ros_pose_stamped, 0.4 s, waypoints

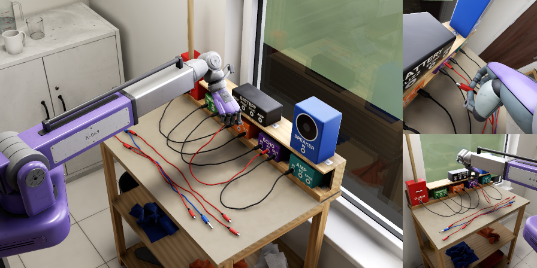R 725 238 994, 0 8 -100, 34 -94 -8, 0, tips 16 39 104, 20 57 103, 7 32 70, -8 29 65, -17 31 57. Base. Camera 221 -1122 2053, 22 76 -61, 96 -28 0
pose: {position: {x: 0.7255, y: 0.2384, z: 0.9936}, orientation: {x: -0.985, y: -0.170, z: -0.008, w: 0.039}}
gripper: {position: 0.0000}
thumb: {thumb_x: 0.0159, thumb_y: 0.0388, thumb_z: 0.1036}
index: {index_x: 0.0195, index_y: 0.0572, index_z: 0.1025}
middle: {middle_x: 0.0066, middle_y: 0.0323, middle_z: 0.0698}
ring: {ring_x: -0.0079, ring_y: 0.0291, ring_z: 0.0647}
little: {little_x: -0.0170, little_y: 0.0307, little_z: 0.0572}
base: {forward: 0.0000, left: 0.0000, turn_left: 0.000}

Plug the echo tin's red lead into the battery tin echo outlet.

pose: {position: {x: 0.7457, y: 0.2473, z: 0.9891}, orientation: {x: -0.990, y: -0.122, z: -0.012, w: 0.071}}
thumb: {thumb_x: 0.0217, thumb_y: 0.0623, thumb_z: 0.0831}
index: {index_x: 0.0237, index_y: 0.0381, index_z: 0.0875}
middle: {middle_x: 0.0066, middle_y: 0.0323, middle_z: 0.0704}
ring: {ring_x: -0.0082, ring_y: 0.0292, ring_z: 0.0635}
little: {little_x: -0.0163, little_y: 0.0308, little_z: 0.0582}
base: {forward: 0.0002, left: 0.0000, turn_left: 0.000}
